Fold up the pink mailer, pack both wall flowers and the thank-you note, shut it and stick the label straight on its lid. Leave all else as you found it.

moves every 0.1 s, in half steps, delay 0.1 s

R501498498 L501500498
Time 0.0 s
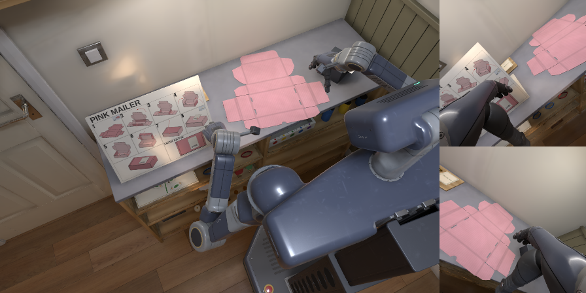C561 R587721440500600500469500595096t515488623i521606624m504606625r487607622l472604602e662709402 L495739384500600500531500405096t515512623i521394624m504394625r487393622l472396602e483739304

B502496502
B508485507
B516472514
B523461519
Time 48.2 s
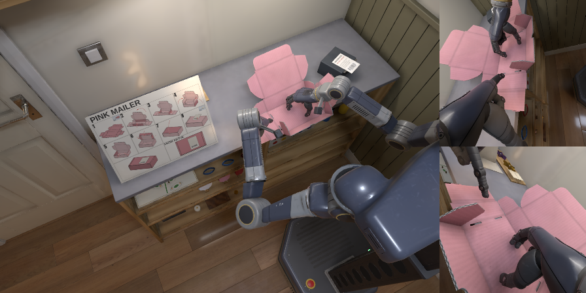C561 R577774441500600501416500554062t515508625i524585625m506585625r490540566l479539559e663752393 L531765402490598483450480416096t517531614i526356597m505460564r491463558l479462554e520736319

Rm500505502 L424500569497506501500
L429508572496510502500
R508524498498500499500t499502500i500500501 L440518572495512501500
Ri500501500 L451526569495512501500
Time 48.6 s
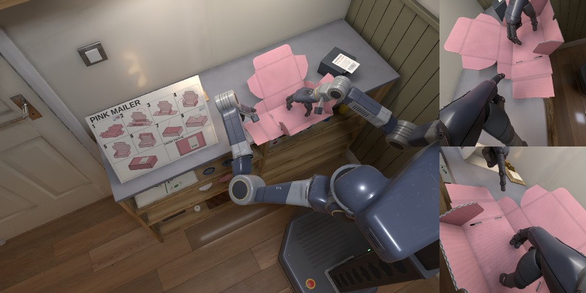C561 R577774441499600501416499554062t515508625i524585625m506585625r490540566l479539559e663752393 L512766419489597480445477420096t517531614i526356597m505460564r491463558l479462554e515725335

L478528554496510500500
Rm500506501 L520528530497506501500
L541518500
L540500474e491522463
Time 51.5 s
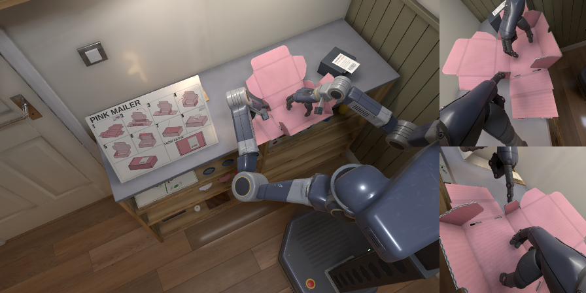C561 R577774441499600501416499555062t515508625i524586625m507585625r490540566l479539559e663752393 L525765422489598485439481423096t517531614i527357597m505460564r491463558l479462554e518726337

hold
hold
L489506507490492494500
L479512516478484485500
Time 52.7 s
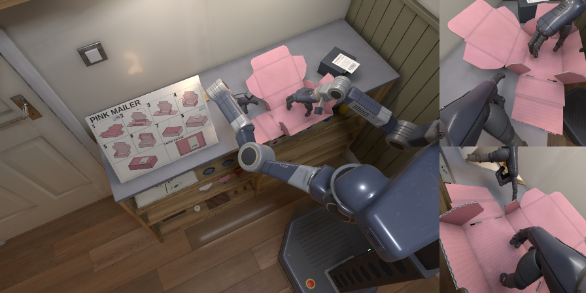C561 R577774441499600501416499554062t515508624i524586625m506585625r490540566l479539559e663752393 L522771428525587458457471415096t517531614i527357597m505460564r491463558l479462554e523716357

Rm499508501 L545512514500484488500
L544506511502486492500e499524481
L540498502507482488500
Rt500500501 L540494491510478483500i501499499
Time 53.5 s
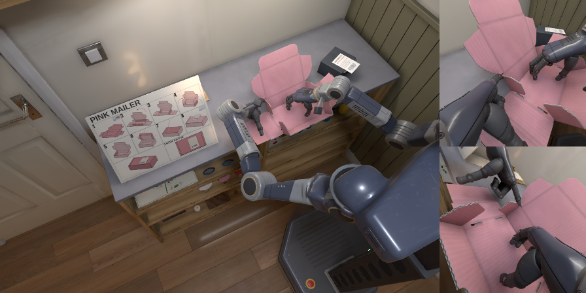C561 R577774441500600501416499555063t515508625i524585625m505588625r490540566l479539559e663752393 L540773428558579481485488402096t517531614i525357597m505460564r491463558l479462554e525734341

Rt501510499i500494500m501495499r500500497l500500498 L534502489518476485500i512500499
Rt501517499i499491500m500491499 L534502489520474486500i508501501
Rt501516499i499492499r500500497l500500497 L535502490519474488500i502501501
Rt501514499i500494500m500496500r500500497 L534502492517472491500i496501501
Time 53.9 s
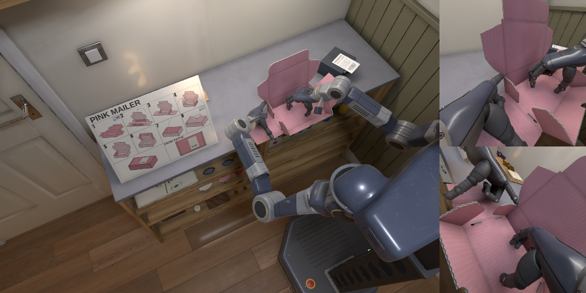C561 R577774441499600501416499555060t515508624i523585625m506582624r491540564l479539557e663752393 L547774427569572504505501400096t517531614i533356596m505460564r491463558l479462554e534747327

Rt501509500i500496500m500501500l501501498 L534502497514470492500i491496495
Rt501505500i500499500m500503500r500500497l501501498 L537504500509470492500i489495493e567534460
Rt501503500i500500501m500503500r500500497l500500498 L535504504508470491500i490495493
Rt500502500m500503500r499501498l500500498 L528502507506470485500i495496493
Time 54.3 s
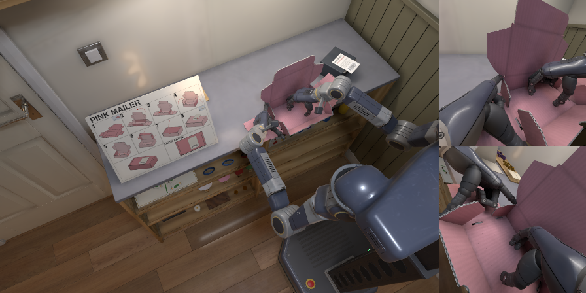C561 R577775441499600500416499555056t515511624i523583625m506581624r491540561l479540555e663752393 L554774427570566527529508405096t517531614i522353593m505460564r491463558l479462554e549756317

Rt500501500i500501500r499502500l499500500 L518496505499480477500i504496494
Rm500502501r499501502l500500501 L511492504495492469500t505498502i511497496
Rt501501501i501503500l500500502 L510496510492498466500t513497503i513499498
Rt502501501r500500503l501499502 L506498513494500467500t521496503i513501500
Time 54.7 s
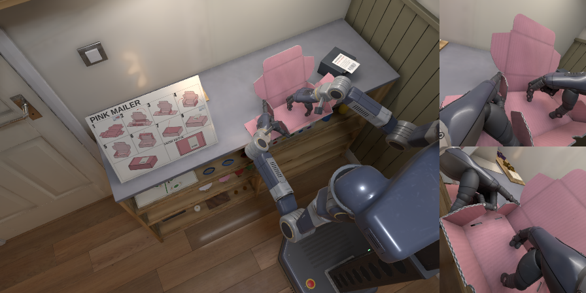C561 R577775441499600501416499554059t513509624i523581625m506583625r490541561l478540555e663752393 L556773428578552536541501409096t509531613i524350588m505460564r491463558l479462554e557759315

R506524497r500500502l501499502 L507500511497500477500t523496502i512505505
Rr500500502 Lt521497501i507511513l500500502
Rl500500502 Lt514498500i502512513l500500503
Rr500500501 Lt505499501i495511513l500499504
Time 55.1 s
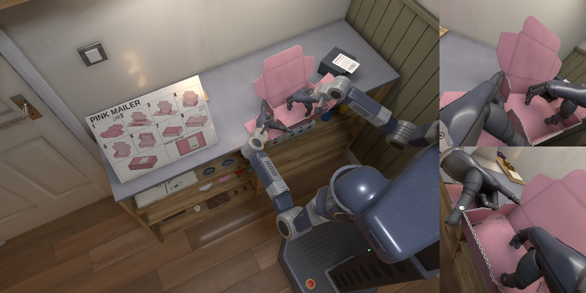C561 R577774441499600501416499555059t513509624i523582625m506584625r490541563l479539557e663752393 L556771429583543535542494409096t526531614i534354593m505460564r491463558l480463554e554758316

Rt502501500 Lt504496502i491509510
Rm500501500r500500501 Lt501491505i492504505l499498504
L510506503t499487506i495503504l499498503
Lt500484507i496503503l499498502
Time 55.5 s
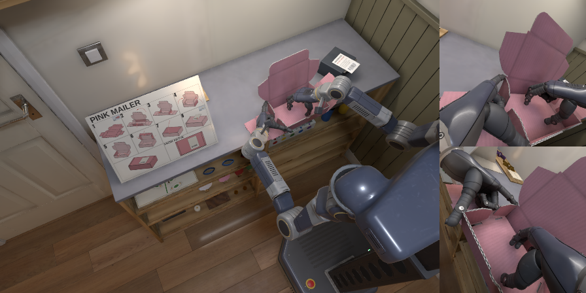C561 R577774441499600501416499555060t513509624i524583625m506584625r490541564l478539558e663752393 L556771429583543536542495409096t524531615i526361601m505460564r491462559l480462556e554758316

Lt502487506i496505505l500499500
Lt503490505i497506506l500501498
Lt503493504i498505505l501502497
hold
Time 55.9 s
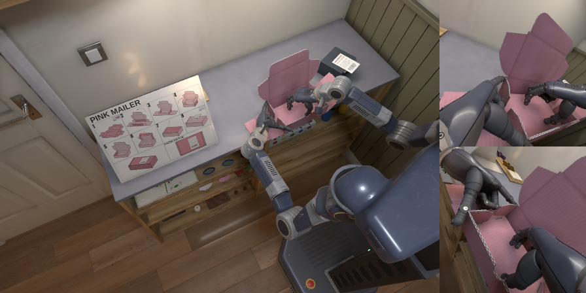C561 R577775441499600501416499555060t513508624i524583625m506584625r490541564l478539558e663752393 L556771429584542535541494409096t524524618i522362603m505460564r491463558l479461555e554758317

hold
hold
L516504500
L518502497
L518504497l500500502
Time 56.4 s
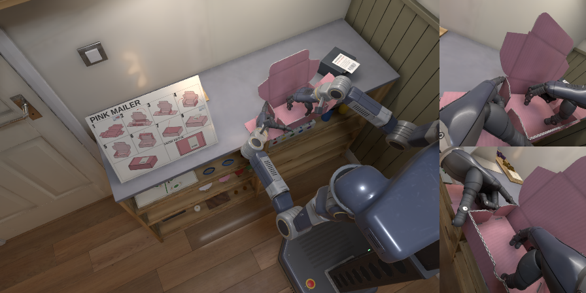C561 R577775441499600501416499555060t513508624i524583625m506584625r490541564l478539558e663752393 L556771429584542535541494409096t524524618i522363604m505460564r491463558l479462553e554758316

L517508498l500500501
L516510500497502501500t503495502
Ll500499501
hold
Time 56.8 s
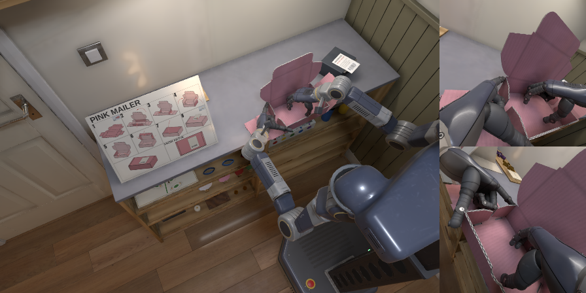C561 R577775441499600501416499555060t513508624i524582625m506584625r490541564l478539558e663752393 L556771428584542535541494409096t524524618i522363604m505460564r491463558l479462554e555758316

Ll499499502
hold
L512510502
L505512503
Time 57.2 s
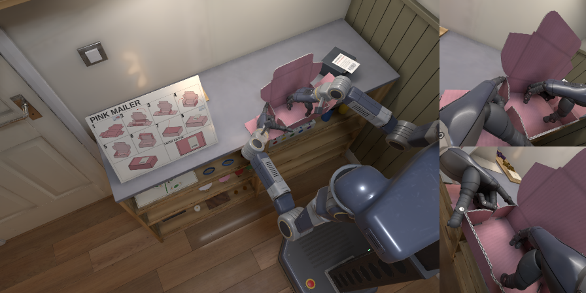C561 R577775441499600501416499555060t513508624i523583625m506584625r490541564l478539558e663752393 L556771428584542535541494409096t524524618i522363604m505460564r491463559l479462554e555758316

R506512494 L501516503
R510474494498494499500 Li498504504l501501499
R516434496500488500500 Lt496491504i496504504l502501500
R530410503501482503500t500499500i500501500m500501500r500500501l500500501 Lt493489505i496505504l503501500
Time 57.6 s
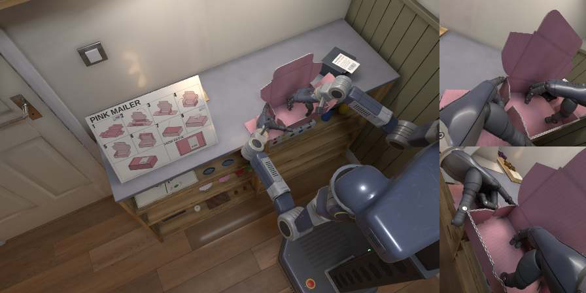C561 R578774441500600500416500554060t514510624i524585625m506585625r490541564l478539558e663752393 L556771428584543535541494409096t526524618i522364605m505460564r491463559l479462554e555758316

R545414505501478505500e520484530 Li496505504l502500501
R561424510504476509500 Ll501499502
R573432514504472509500t500499500r500499501l501500501 Lt498492503l500498503
R581442519503470511500 L504514498
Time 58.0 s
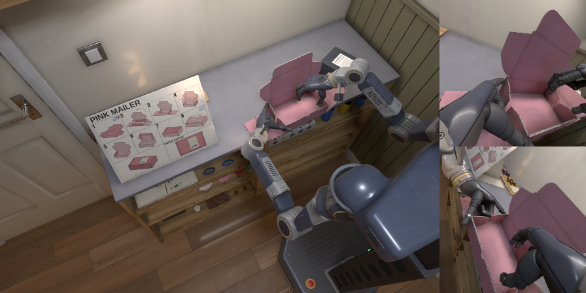C561 R587755442495600502408495540062t515509624i524586626m506586625r490541565l478539559e667749398 L556771429583543534541494409093t522521620i518365606m505460564r491463559l481463554e555758316

R586458526504468514500
R588478536503466515500
R591492543502466517500
R592498545499466518500
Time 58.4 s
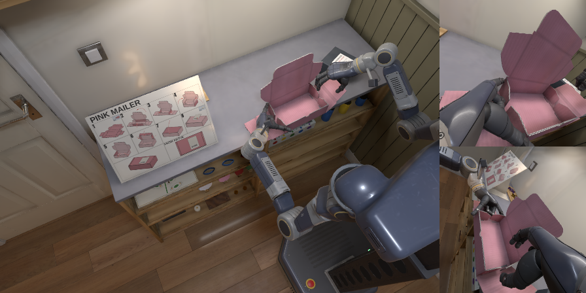C561 R605745447485599503403484517062t515508624i524586626m506586625r490540566l479539560e675748400 L556771428583543534541494409092t522520620i518365606m505460564r491462559l481462554e555758316

R589500546499468518500
R589502546499468518500
R582512542499468518500
R565534535495470520500
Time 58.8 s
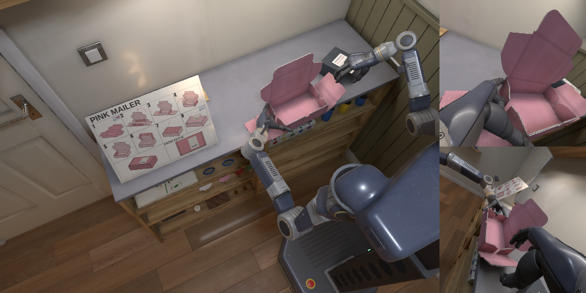C561 R624745457471596498405471492062t515508624i524586626m506586625r490540566l479539560e682745403 L556771428583543534541494409092t522520619i518365606m505460564r491462559l481462554e555758316

R549558528494470522500
R536574521494472522500
R525576517494478519500
R511546509496488511500
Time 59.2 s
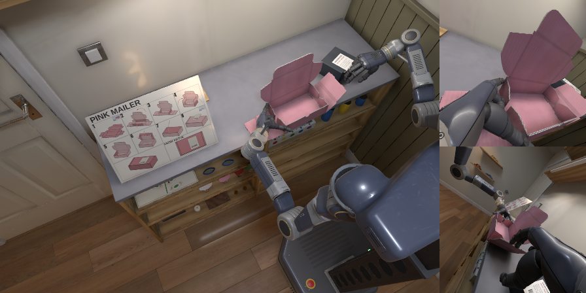C561 R636756463457589486415455473062t515508624i524586626m506586625r490540566l479539560e685739408 L556771428583543534541494409093t522520619i518365606m505460564r491462559l481462554e555758316

R502514501
hold
R499502497501500498500
hold
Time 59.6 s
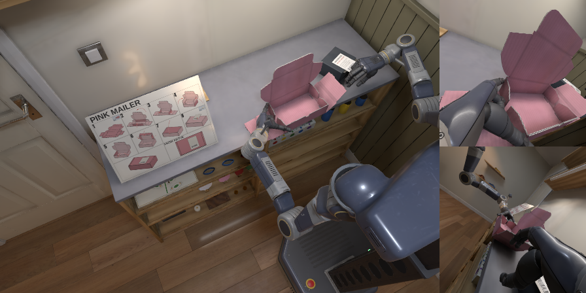C561 R637762464453586482419450470062t515508624i524586626m506586625r490540566l479539560e685737411 L556771428583543534541494409092t522520619i518365606m505460564r491462559l481462554e555758316

R500500500
Lt488506497i506507506l498501500
Lt484504497i508512510l497501501
R498500499 Lt486503497l496501501
